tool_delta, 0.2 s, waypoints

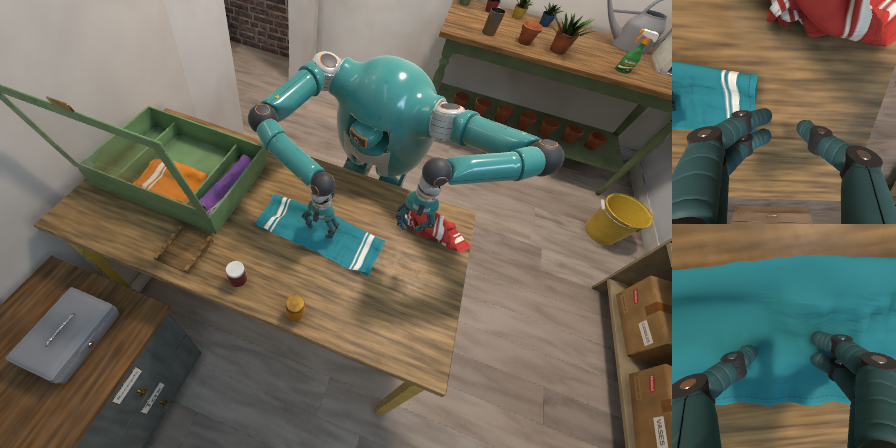R 37 995 680, 2 100 1, 91 -1 -41, 53, tips 0 -36 145, 12 34 147, -12 35 147. L 311 837 603, 1 100 0, 93 0 -36, 24, tips 0 21 146, 12 -20 146, -12 -20 147. Base. Camera 1021, 8 81 58, 100 -9 0

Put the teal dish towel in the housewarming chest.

R500500510500500500501t500500500i500501500m500500500 L501500501501501500501t500500500i500500500m500500500 B500500500
